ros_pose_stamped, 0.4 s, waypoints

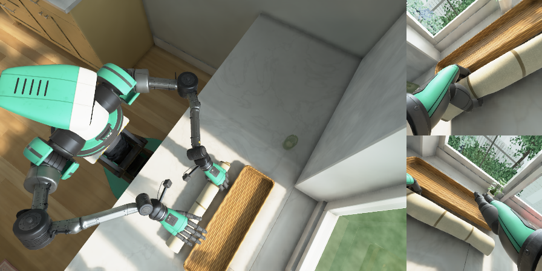R 612 -103 1026, 14 10 -98, 99 -2 14, 28, tips 56 103 74, 27 143 97, 4 150 106, -18 145 98, -40 123 85. L 628 97 935, 5 -11 -99, -100 0 -5, 41, tips 16 -18 124, 21 -75 125, 4 -73 125, -13 -69 122, -27 -69 109. Base. Camera 715 -87 2082, -21 29 -93, 83 55 -2
right_pose: {position: {x: 0.6119, y: -0.1033, z: 1.0263}, orientation: {x: 0.709, y: 0.700, z: 0.087, w: 0.012}}
right_gripper: {position: 0.0282}
right_thumb: {thumb_x: 0.0558, thumb_y: 0.1035, thumb_z: 0.0745}
right_index: {index_x: 0.0266, index_y: 0.1432, index_z: 0.0966}
right_middle: {middle_x: 0.0040, middle_y: 0.1501, middle_z: 0.1063}
right_ring: {ring_x: -0.0178, ring_y: 0.1451, ring_z: 0.0977}
right_little: {little_x: -0.0397, little_y: 0.1234, little_z: 0.0850}
left_pose: {position: {x: 0.6283, y: 0.0975, z: 0.9350}, orientation: {x: 0.703, y: -0.708, z: 0.056, w: 0.018}}
left_gripper: {position: 0.0406}
left_thumb: {thumb_x: 0.0155, thumb_y: -0.0185, thumb_z: 0.1239}
left_index: {index_x: 0.0210, index_y: -0.0749, index_z: 0.1253}
left_middle: {middle_x: 0.0036, middle_y: -0.0732, middle_z: 0.1255}
left_ring: {ring_x: -0.0132, ring_y: -0.0693, ring_z: 0.1222}
left_little: {little_x: -0.0272, little_y: -0.0693, little_z: 0.1090}
base: {forward: 0.0000, left: 0.0000, turn_left: 0.000}

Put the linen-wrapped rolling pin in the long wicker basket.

right_pose: {position: {x: 0.6119, y: -0.1034, z: 1.0264}, orientation: {x: 0.709, y: 0.699, z: 0.087, w: 0.012}}
right_gripper: {position: 0.0283}
right_thumb: {thumb_x: 0.0558, thumb_y: 0.1034, thumb_z: 0.0746}
right_index: {index_x: 0.0265, index_y: 0.1432, index_z: 0.0966}
right_middle: {middle_x: 0.0041, middle_y: 0.1532, middle_z: 0.1021}
right_ring: {ring_x: -0.0179, ring_y: 0.1453, ring_z: 0.0978}
right_little: {little_x: -0.0399, little_y: 0.1228, little_z: 0.0857}
left_pose: {position: {x: 0.6267, y: 0.0980, z: 0.9375}, orientation: {x: 0.704, y: -0.707, z: 0.057, w: 0.018}}
left_gripper: {position: 0.0259}
left_thumb: {thumb_x: 0.0171, thumb_y: -0.0430, thumb_z: 0.1184}
left_index: {index_x: 0.0202, index_y: -0.0599, index_z: 0.1223}
left_middle: {middle_x: 0.0040, middle_y: -0.0645, middle_z: 0.1233}
left_ring: {ring_x: -0.0126, ring_y: -0.0674, ring_z: 0.1221}
left_little: {little_x: -0.0272, little_y: -0.0687, little_z: 0.1090}
